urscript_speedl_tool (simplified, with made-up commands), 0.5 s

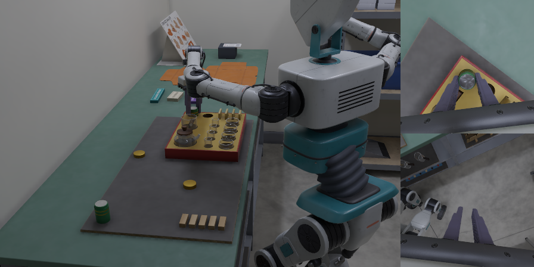R 511 619 1961, 0 100 0, 66 0 75, 24. L -54 734 1852, -5 100 8, 82 0 57, 40. Base. Camera 802, -1 41 91, 100 3 0

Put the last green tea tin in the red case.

right: speedl(in_tool([0.000, 0.000, 0.000, 0.00, 0.00, 0.00]), a=5)
right: rq_move(208)
left: speedl(in_tool([0.001, 0.000, -0.004, -0.01, -0.02, 0.00]), a=5)
left: rq_move(145)
set_base([0.000, 0.000, 0.000])
